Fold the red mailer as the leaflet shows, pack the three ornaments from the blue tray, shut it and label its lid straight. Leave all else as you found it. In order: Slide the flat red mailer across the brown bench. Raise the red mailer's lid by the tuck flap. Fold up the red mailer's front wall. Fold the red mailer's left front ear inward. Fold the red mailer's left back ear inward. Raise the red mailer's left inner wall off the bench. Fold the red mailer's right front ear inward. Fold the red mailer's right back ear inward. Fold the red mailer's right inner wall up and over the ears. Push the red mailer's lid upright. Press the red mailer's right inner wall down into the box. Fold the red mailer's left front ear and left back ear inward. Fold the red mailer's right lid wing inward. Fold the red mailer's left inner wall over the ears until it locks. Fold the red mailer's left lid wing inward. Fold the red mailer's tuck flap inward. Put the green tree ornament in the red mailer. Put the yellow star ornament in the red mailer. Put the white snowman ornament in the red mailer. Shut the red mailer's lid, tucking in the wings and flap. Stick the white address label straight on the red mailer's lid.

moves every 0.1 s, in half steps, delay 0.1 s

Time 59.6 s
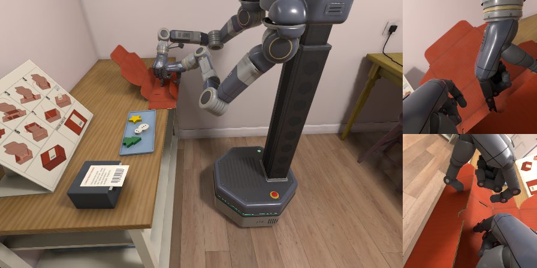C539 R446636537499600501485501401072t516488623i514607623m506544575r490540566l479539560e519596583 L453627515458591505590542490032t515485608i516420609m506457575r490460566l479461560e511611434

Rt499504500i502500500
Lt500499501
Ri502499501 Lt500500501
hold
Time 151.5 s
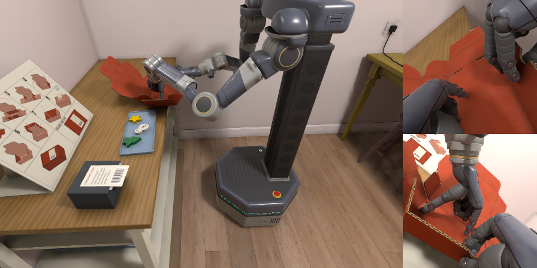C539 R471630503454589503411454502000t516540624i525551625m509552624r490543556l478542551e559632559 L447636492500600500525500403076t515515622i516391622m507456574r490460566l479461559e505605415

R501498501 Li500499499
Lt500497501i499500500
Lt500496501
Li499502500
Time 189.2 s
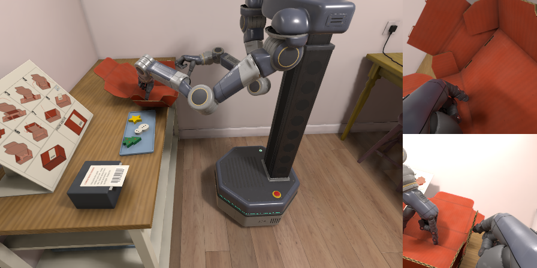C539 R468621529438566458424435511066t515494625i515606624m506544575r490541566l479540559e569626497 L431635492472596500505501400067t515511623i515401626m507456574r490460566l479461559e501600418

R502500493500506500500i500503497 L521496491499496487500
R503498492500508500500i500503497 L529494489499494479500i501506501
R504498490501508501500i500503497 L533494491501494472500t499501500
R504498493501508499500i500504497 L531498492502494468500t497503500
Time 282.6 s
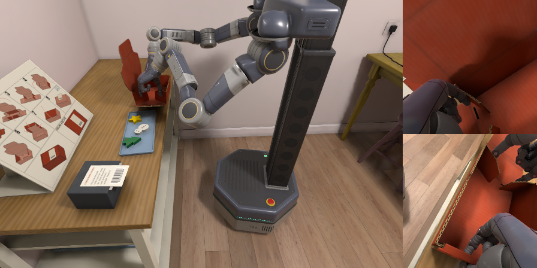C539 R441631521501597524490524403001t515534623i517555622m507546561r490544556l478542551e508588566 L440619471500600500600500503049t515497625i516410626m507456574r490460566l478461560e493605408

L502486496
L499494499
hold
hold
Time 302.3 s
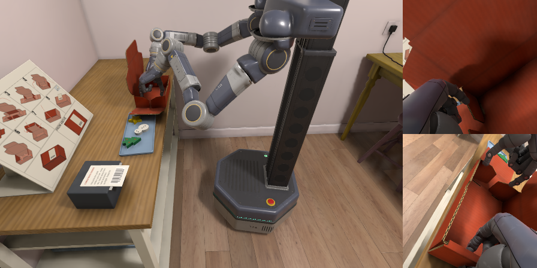C539 R441632519497599510491510401006t514528625i517552621m507547563r490544554l478542551e511594566 L442620469499600501600501502049t517496624i515408625m507456574r490460566l478461560e495608407

Lt488501499
L499530487i498512501
Lt488502498
hold
Li498513500
Lt489500499
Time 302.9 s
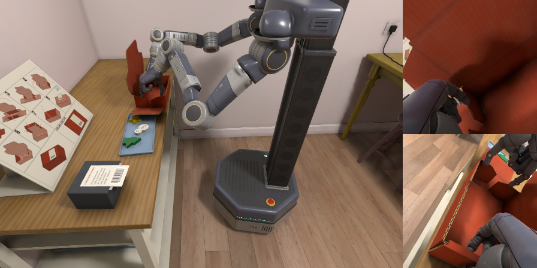C539 R441632519497599510491510401006t514528625i517552621m507547563r490544554l478542551e511594566 L442620469499600502600501502049t517496623i515408626m507456574r490460566l478461560e496609407

hold
Lt489499499i498513500
Lt489498499i498514500
hold
Lt490497500
Li498515501
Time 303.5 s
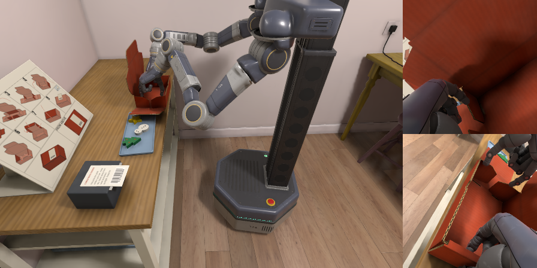C539 R441632519497599510491510401006t514528625i517552621m507547563r490544554l478542551e511594566 L442620469499600502600501502048t517496623i515409625m507456574r490460566l478461560e496609407

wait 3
L499530487t490499499
hold
Lt490499500
hold
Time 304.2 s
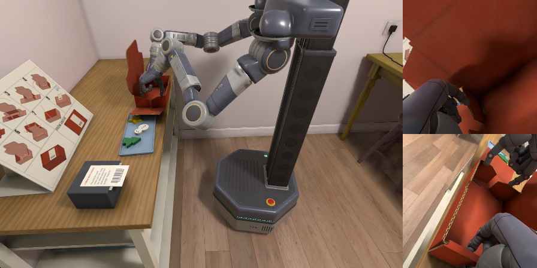C539 R442632519497599510491510401006t514528625i517552621m507547563r490544554l478542551e511594566 L442620469499600502600501502047t517495624i515410625m507456574r490460566l478461560e496609407

hold
Lt490500499
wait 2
Lt491501499
hold
Lt491501500
hold
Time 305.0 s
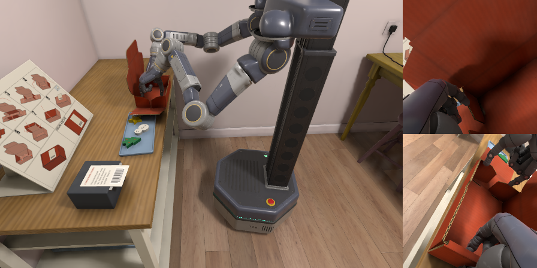C539 R442632519497599510491510401007t514528625i517552621m507547563r490544554l478542551e511594566 L442620469499600502600501502047t518496625i515410626m507456574r490460566l478461560e496609407

hold
hold
Lt491501499
hold
Lt491502499i499512500
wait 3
Li498511500
hold
Li498510500
hold
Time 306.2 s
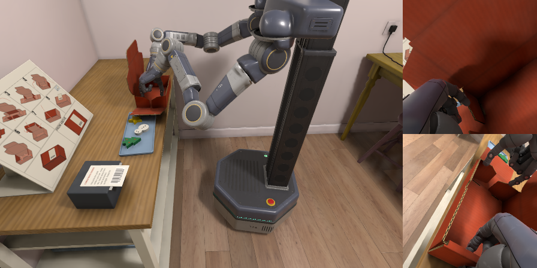C539 R442632519497599510491510401007t514528625i517552621m507547563r490544554l478542551e511594566 L442620469499600502600501502048t518497624i515411625m507456574r490460566l478461560e495608407

hold
hold
Lt491502499i498509500
Li498509501
hold
Li498508501
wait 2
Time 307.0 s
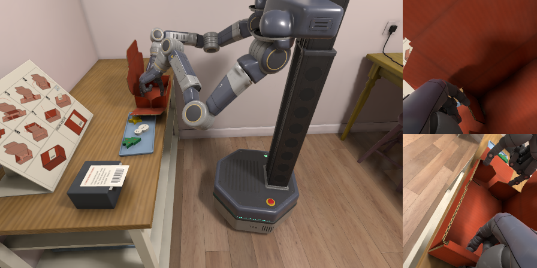C539 R442632519497599510491510401007t514528625i517552621m507547563r490544554l478542551e511594566 L442620469499600502600501502048t518496624i515411626m507456574r490460566l478461560e496609407

hold
hold
Li498507500
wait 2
R500540520493506490500
R498530518497506489500t502519495i499502501m500499501r499498502l501499501
R498518516497506489500t502510497i499507503m500497505r500498506l501498504
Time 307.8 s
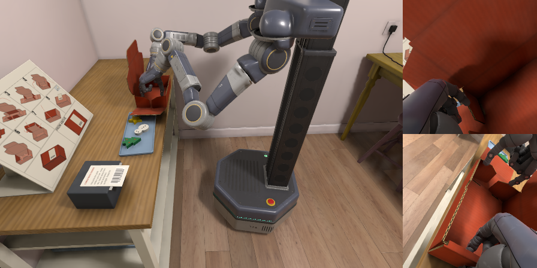C539 R442632520498599512491511401006t514529625i517552621m507547563r490544554l478542551e510594566 L442620469499600501600501502048t518497624i515411625m507456574r490460566l478461560e495609407

R498506513497506491500t502502499i498511504m500496509r500497510l501498507 Li498506501
R497496511499506493500t502500499i499510503m500497507r500498508l500499504e498488504 Lt492502500
R497492508502504493500i499505501m499499506r499498507 Lt492501500i499504500
R497494506m499500504r499499505l500500502 Li499503500
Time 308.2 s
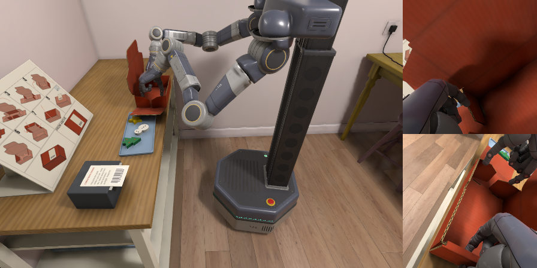C539 R442630521501599514490514402010t515530624i516564625m507545571r490541561l478540557e509591566 L442620470499600501600501502049t517498624i514413626m507456574r490460566l478461560e496608407

R497496503500502497500m499499504r499500505 Li499502500
Rm500498504r500500506
Rr500500506 Lt493500500i500501501
Rm500498502l501499501 Li500500501
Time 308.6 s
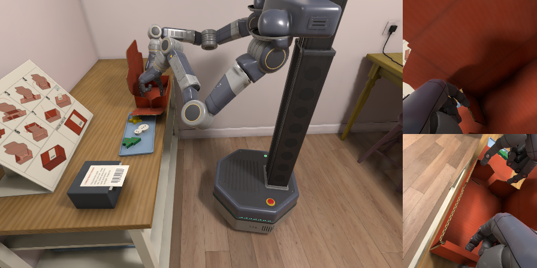C539 R442629521502599515489515402010t515530624i515564625m506544576r490540567l478540559e509590566 L442620470499600501600501502049t517498625i514412625m507456574r490460566l478461560e495608407

Rm500498500
Lt493500499
Li500499500
Rr500500501 L502528487
R499512501m500499498 L500518489496498490500
R499516501m500499497r501500500 L499504490497498491500t493501499i499499500
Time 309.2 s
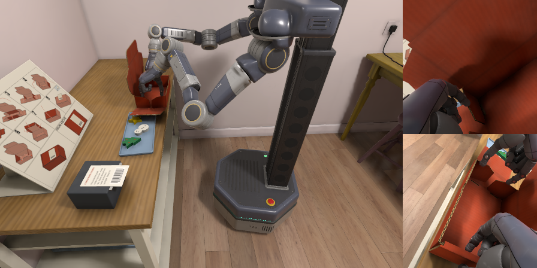C539 R442629521502599515489515402009t515530624i515564625m506543577r490539568l479539560e509591566 L442620469500600501600500502048t518497625i515411625m507456574r490460566l478461560e495608407

R500520503 L495492483497500494500i499499500
R501522504r500501502 L494484473i499498500
Rm500500499 L495490466499500499500
L495506466t497501500
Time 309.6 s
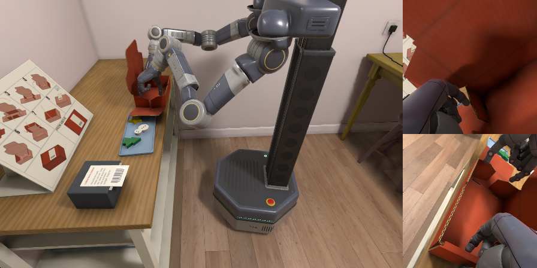C539 R441630520501599515489515402009t515529624i515564625m506542574r491540563l479539560e509591566 L441618465501600499600499503049t513497624i514410625m507456574r490460566l478461560e495607405

L496526476t503500501i501500500
L499540490e520518486
Rr500501506 L501540504e514514495
Rm500501500 L501530518
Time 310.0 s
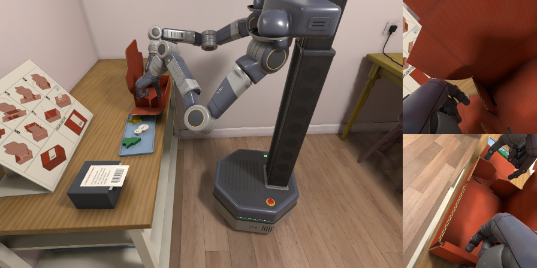C539 R441630520501599515489515402009t515529624i515564625m506543574r490540563l479539560e509591566 L440624461502600499600498503049t514497625i515410625m507456574r490460566l478461560e499611402

Rr499501507 L501518530
L501510538
Rr499501508 L499506542
R501518504 L499504545
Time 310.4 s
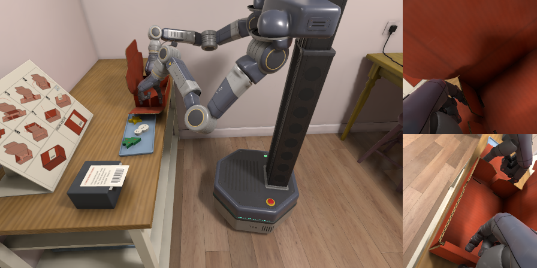C539 R441630520501599515489515402010t515529624i515564625m506544574r490540563l479539560e509591566 L440628468502600499600498503049t514497625i515410625m507456574r490460566l478461560e497610407

Rr500501509 L500504547
L502504545t503500500
L501502535
Rr499502509 L499502525t503501499
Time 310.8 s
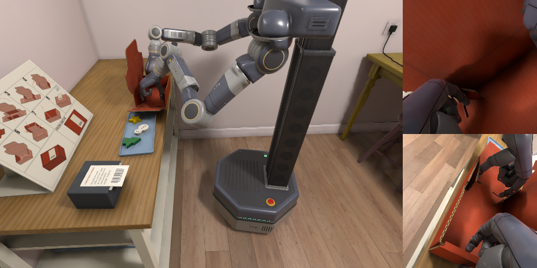C539 R441630520500599515489515402010t515529624i515564625m506544574r490540564l479539560e509591566 L440629477502600499600498503048t514496625i515410625m507456574r490460566l478461560e494609413

Rr499502510 L500502514
hold
Rm500500501 Lt500502500
hold
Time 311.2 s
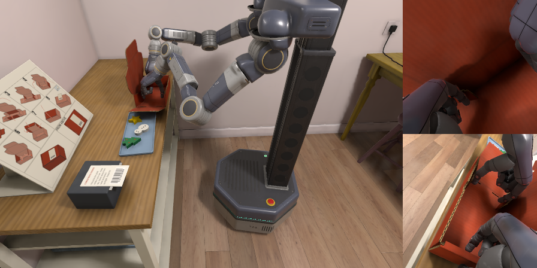C539 R441630520500599515489515402010t515529624i515564625m506544574r490540565l479539560e510591566 L440629480502600499600498503048t516496624i515410625m507456574r490460566l478461560e494609415

hold
Rr500501506
Rr501499503 Lt499501500
Rr501498501 L503498497
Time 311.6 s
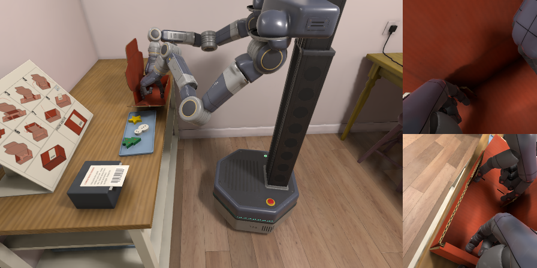C539 R441632521502599515489515402010t515528624i515564625m506544575r489542573l479539560e509592566 L440629480502600499600498503049t516497624i515410626m507456574r490460566l478461560e494609414

R504500502r500499498 L503500497e497496494
Lt499501500
Rt500502500r500500497
Rr500499497
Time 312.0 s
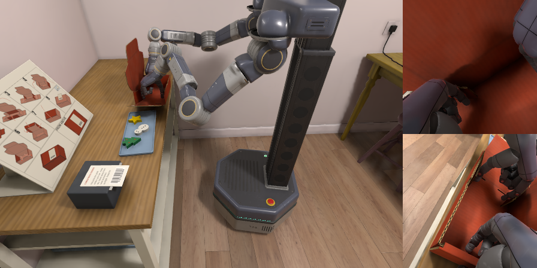C539 R441632521503599515489515402011t515528624i515564625m506544575r490541572l479539560e509592566 L440629480502600499600498503049t515497624i515410626m507456574r490460566l478461560e494608414

R503494503t500492500i500509500r501498498 L501502499t499510500i499490500
R504486507t500484499i500515500r500498498 L500506500500502500500t499512499i499489499
R503482509t500484499r500500498 L497510500500504500500t500513498i500487497
R504486507t500492500r500500498 L496512501500504500500t500510497i501491497
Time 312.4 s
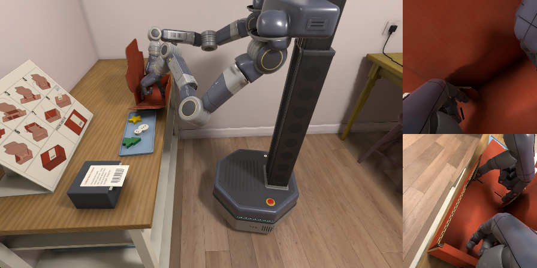C539 R442630522503599515489515402027t515518624i515575625m506544575r490539569l479539560e510591567 L440630480502600499600498502062t515506624i514402626m507456574r490460566l478461560e494609413

R504492504t500499500r500500498 L499512501500504500500t500508497
Rr500500498 L501512501i500492497
R501498499t500502500 L501510501t500503499
L501510501t501502500
